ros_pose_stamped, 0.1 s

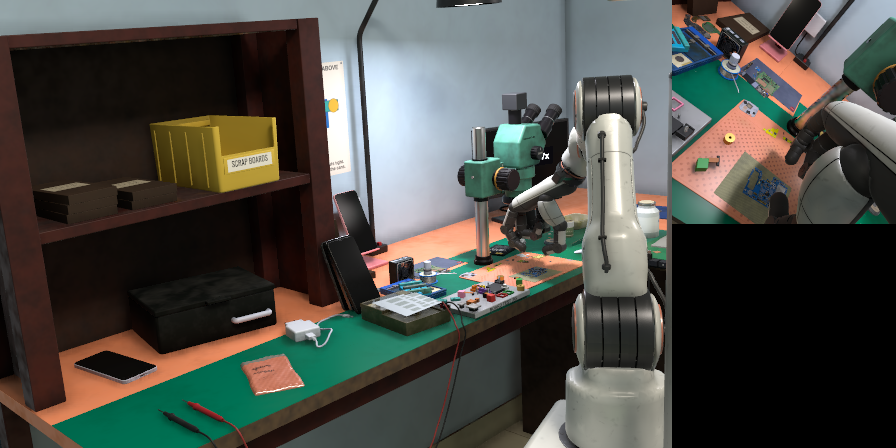R 363 -563 46, 0 -1 -100, 97 -25 0, 25, tips 23 34 155, 23 99 157, 9 62 106, -14 57 94, -30 55 84. Camera -201 1183 560, 52 -83 -22, -86 -51 -8
pose: {position: {x: 0.3628, y: -0.5627, z: 0.0461}, orientation: {x: 0.791, y: 0.612, z: -0.004, w: 0.001}}
gripper: {position: 0.0247}
thumb: {thumb_x: 0.0233, thumb_y: 0.0344, thumb_z: 0.1546}
index: {index_x: 0.0234, index_y: 0.0990, index_z: 0.1568}
middle: {middle_x: 0.0090, middle_y: 0.0619, middle_z: 0.1057}
ring: {ring_x: -0.0138, ring_y: 0.0568, ring_z: 0.0937}
little: {little_x: -0.0300, little_y: 0.0550, little_z: 0.0842}

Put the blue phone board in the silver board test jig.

pose: {position: {x: 0.3628, y: -0.5642, z: 0.0413}, orientation: {x: 0.785, y: 0.619, z: 0.006, w: 0.008}}
gripper: {position: 0.0250}
thumb: {thumb_x: 0.0233, thumb_y: 0.0343, thumb_z: 0.1546}
index: {index_x: 0.0232, index_y: 0.0991, index_z: 0.1568}
middle: {middle_x: 0.0090, middle_y: 0.0619, middle_z: 0.1058}
ring: {ring_x: -0.0139, ring_y: 0.0568, ring_z: 0.0933}
little: {little_x: -0.0296, little_y: 0.0550, little_z: 0.0842}
